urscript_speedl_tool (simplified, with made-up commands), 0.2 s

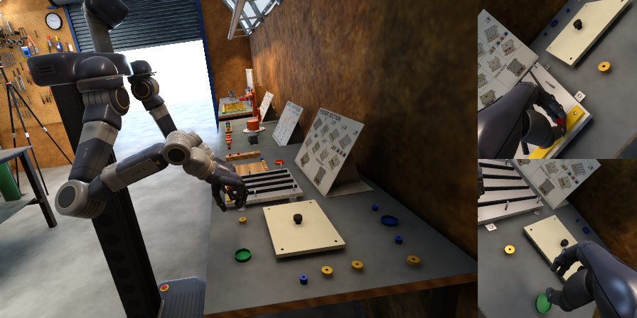R -74 377 692, 1 100 0, 92 -1 40, 27, tips 15 25 124, 24 68 125, 6 68 125, -10 41 66, -21 39 59. L -104 456 957, 3 100 2, -98 2 20, 5, tips 14 -35 124, 23 -54 125, 7 -56 125, -10 -43 56, -22 -42 51. Base. Camera 519, -5 33 94, 99 14 0

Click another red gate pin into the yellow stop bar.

right: speedl(in_tool([0.000, 0.000, 0.000, 0.00, 0.00, 0.00]), a=5)
right: rq_move(181)
right: set_thumb([0.000, 0.000, 0.000])
right: set_index([0.000, 0.000, 0.000])
right: set_middle([0.000, 0.000, 0.000])
right: set_ring([0.000, 0.000, 0.000])
right: set_little([0.000, 0.000, 0.000])
left: speedl(in_tool([0.000, 0.001, 0.023, 0.00, 0.00, 0.00]), a=5)
left: rq_move(255)
left: set_thumb([0.000, 0.000, 0.000])
left: set_index([0.000, 0.000, 0.000])
left: set_middle([0.000, 0.000, 0.000])
left: set_ring([0.000, 0.000, 0.000])
left: set_little([0.000, 0.000, 0.000])
set_base([0.000, 0.000, 0.00])
